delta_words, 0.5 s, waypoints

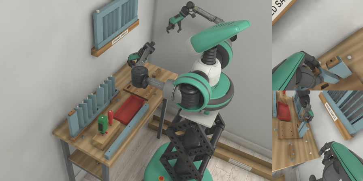R 332 975 1717, 0 100 1, -96 0 -27, 41, tips 16 9 116, 15 85 118, 6 43 74, -9 40 66, -21 39 59. L 53 1121 1477, 0 100 -1, 88 -1 -48, 16, tips 14 -32 126, 22 -63 125, 3 -62 125, -10 -40 67, -22 -39 60. Base. Camera 1291, 4 68 74, 100 -6 0

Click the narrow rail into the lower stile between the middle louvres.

R right 0 close 1t500501500m500500500r500500500l500500500 L left 3 up 28 near 8 tipaway 0 close 15t506464486i499517493m502516492r500500500l500500500 B500500500
